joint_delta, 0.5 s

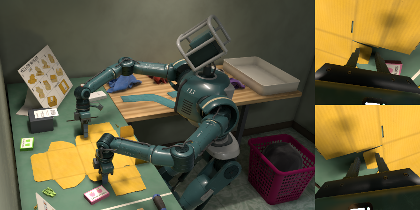R joints 94 22 -109 62 114 -70 26, 583 -119 26, -2 23 -97, -13 97 23, 45. L joints 84 44 -91 83 95 -75 45, 536 215 25, 3 -22 -98, -13 97 -22, 45. Torso joints 309. Base. Camera 691 1325 991, -28 -83 -48, -96 27 9

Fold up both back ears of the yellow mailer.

R417564602460622514355500 L407571587485645596349500 B500500500
